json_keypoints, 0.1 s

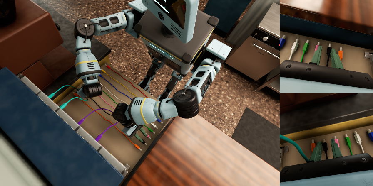R 562 -283 41, -2 -70 -72, -100 1 2, 28. L 565 196 38, 1 72 -69, 100 -2 -1, 28. Base. Camera 734 234 899, -39 -23 -89, -61 79 7
{"right": {"points": [564.7, -199.7, 127.2, 586.2, -283.5, 40.6, 538.5, -283.2, 41.6]}, "left": {"points": [563.7, 109.0, 120.4, 588.5, 195.4, 37.4, 540.7, 196.4, 38.0]}, "base": [0.0, 0.0, 0.000]}

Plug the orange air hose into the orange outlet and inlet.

{"right": {"points": [603.7, -199.5, 127.1, 625.2, -283.4, 40.8, 577.5, -282.8, 41.5]}, "left": {"points": [604.7, 108.9, 122.9, 629.3, 195.1, 39.6, 581.6, 195.7, 39.8]}, "base": [-0.2, 0.0, 0.000]}
